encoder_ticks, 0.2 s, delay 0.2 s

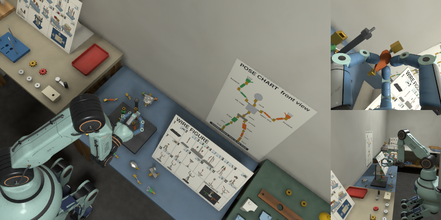R joints 34 38 138 144 96 -115, 462 -166 909, 100 4 -2, 5 -89 44, 18, tips 0 -21 132, 12 10 131, -12 7 131. Torso joints 186. Base. Camera -13 -545 2192, 40 21 -89, 62 -78 9
2431,2476,3624,3688,3145,744,18,0,-21,132,12,10,131,-12,7,131,186,0,0,2048

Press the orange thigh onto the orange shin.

2402,2531,3611,3714,3178,726,2,0,-8,122,12,-1,127,-11,-1,128,186,0,0,2048
